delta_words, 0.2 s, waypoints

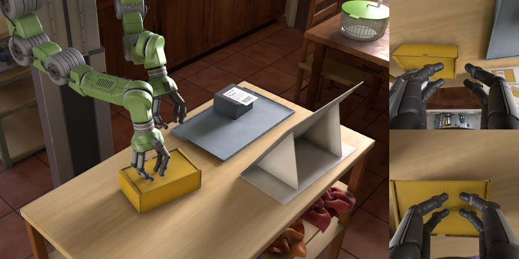R -101 973 1119, 16 97 -16, -82 4 -57, 20, tips 18 -18 146, 18 18 146, -18 18 146, -18 -18 147. L -56 902 1288, 26 89 -38, 83 0 56, 39, tips 18 27 146, 18 -28 147, -18 -28 147, -18 28 147. Base. Camera 1068, 1 59 81, 100 -3 0

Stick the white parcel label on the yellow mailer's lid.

R right 0 tipaway 0 open 1t500500500i500499500m500503501r500500500 L right 10 away 7 ccw 7 close 2t500498501i500502500m500502500r500497500 B500500500
